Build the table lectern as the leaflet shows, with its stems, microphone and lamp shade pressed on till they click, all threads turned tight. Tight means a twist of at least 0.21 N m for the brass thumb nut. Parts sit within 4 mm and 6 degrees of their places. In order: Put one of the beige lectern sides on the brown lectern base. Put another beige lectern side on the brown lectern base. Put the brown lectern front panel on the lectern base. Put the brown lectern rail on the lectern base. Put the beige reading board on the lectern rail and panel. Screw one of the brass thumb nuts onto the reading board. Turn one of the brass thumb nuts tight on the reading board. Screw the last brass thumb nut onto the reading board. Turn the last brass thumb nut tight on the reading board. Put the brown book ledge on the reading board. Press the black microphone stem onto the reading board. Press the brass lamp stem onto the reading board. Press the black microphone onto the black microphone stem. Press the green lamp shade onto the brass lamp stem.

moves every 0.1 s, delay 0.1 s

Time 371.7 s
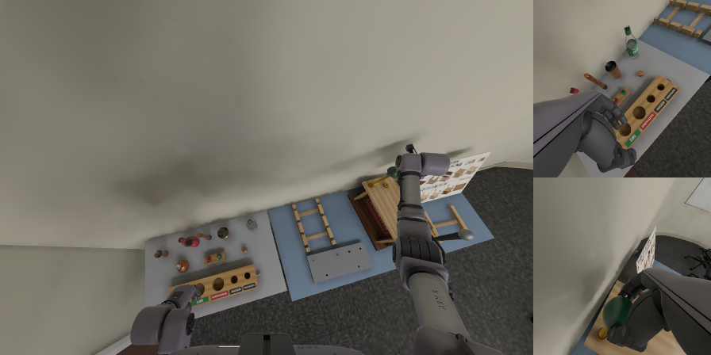C567 R646684333470595512592526528049t515516624i523580625m505580625r488542556l472540551e599630246 L435694205503585447501447415042t515481624i523425626m505425625r489460566l473463559e446617134 E500567

R494511498499500501500
R492514497
R491517496498500501500
R490519495t505549480m500474492r500501500l500501500
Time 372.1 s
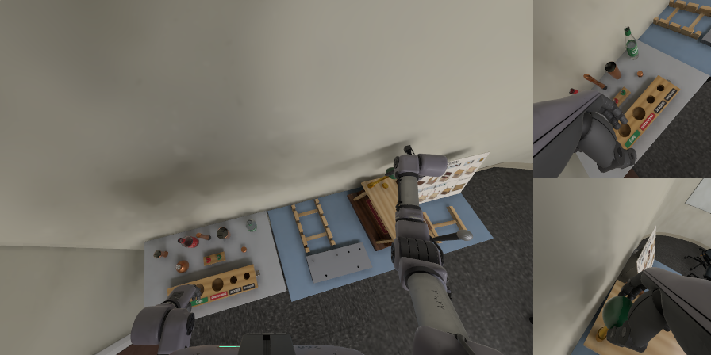C567 R646685333470595512593525528049t515515624i523580625m505579625r488542556l472540551e598631246 L435694205503585447501447415042t515481624i523425626m505425625r489460566l473463559e446618134 E500567

R488522494498500502500
R487524494
R486526493
R485527492497500503500
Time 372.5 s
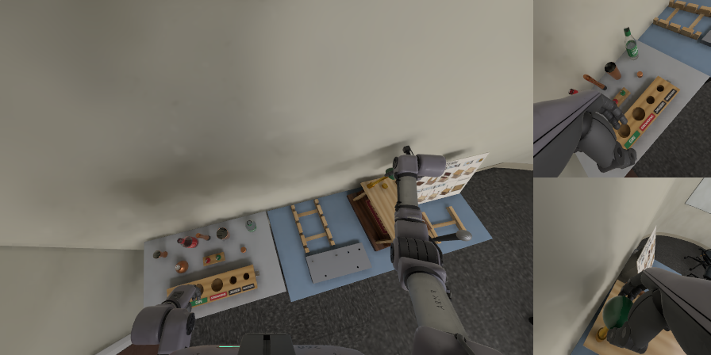C566 R643682339470595511592525530049t515515624i523579625m505579624r488543556l472540551e597627251 L435691208504585447502447415042t515481624i523425626m505425625r489460566l473463559e447614136 E500567

R485527492
hold
hold
R488521494499500501500
R491514496500500501500
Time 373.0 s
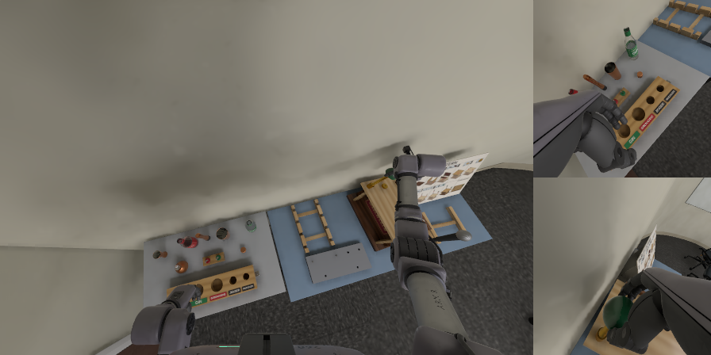C567 R645686333470595511592526528049t515515624i523579625m505579624r488543556l472540551e598631246 L436694205504585447501447415042t515481624i523425626m505425625r489460566l473463559e446618134 E500567

R495509498500500501500
R497504500500500500500
R499499501501500500500
R501496502
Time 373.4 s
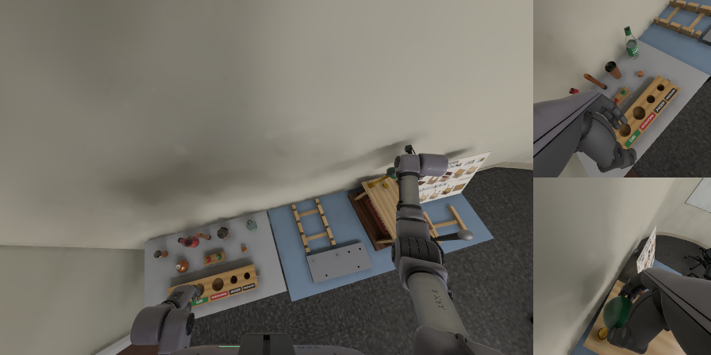C567 R646685333470595512593526528049t515515624i523579625m505579625r488543556l472540551e599630246 L435694205503585447501447415042t515481624i523425626m505425625r489460566l473463559e446617134 E500567

R502495502501500499500
hold
hold
hold
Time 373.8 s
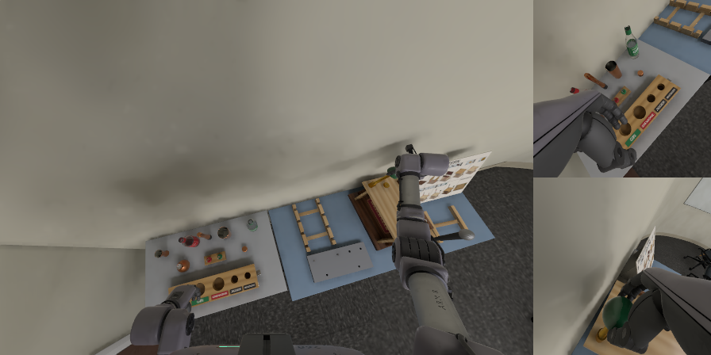C567 R646684333471595512593525527050t514515624i523579625m505579625r488543556l472540551e599630247 L435693205503585447501447415042t515481624i523425626m505425625r489460566l473463559e446617134 E500567

R500499502t502527494i499486498m500486497
R499501501500499500500t500501500i500501500m500499500
Rt500499500m500501500
Ri500501500
Rm500501500
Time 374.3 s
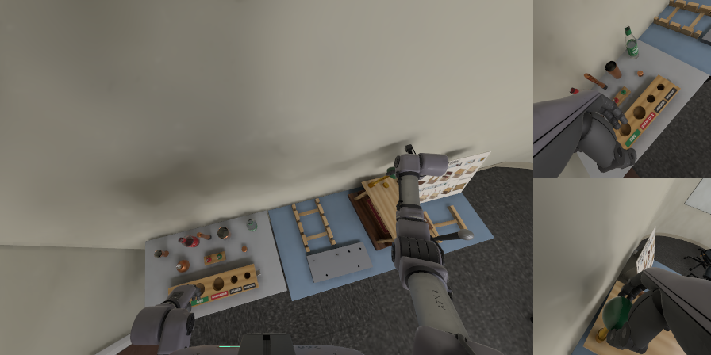C567 R646685333471595512593525528053t514513624i524581625m505581625r488543556l472540551e599630247 L435693205503585447501447415042t515481624i523425626m505425625r489460566l473463559e446617134 E500567

R499500500t501500500i500501500
R501495500t501496500i500505500m500504500
R504489501t501491500i501509500m500508500r500498504l500498504
R506485500t500491500i501511500m500512499r500497506l500499504
